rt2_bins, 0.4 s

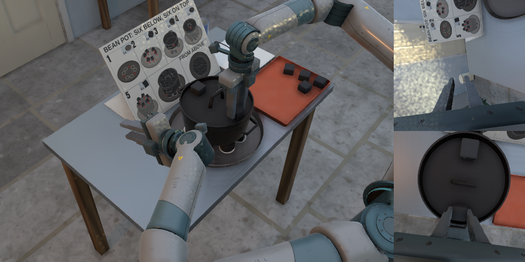R 580 22 153, 0 0 -100, -1 -100 0, 37. L 703 332 228, 91 0 -41, -41 0 -91, 28. Base. Camera 72 769 1040, 45 -50 -74, -75 -67 0

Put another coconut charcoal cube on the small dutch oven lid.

0 127 128 128 129 127 128 148 128 128 128 128 128 128 200 128 128 128
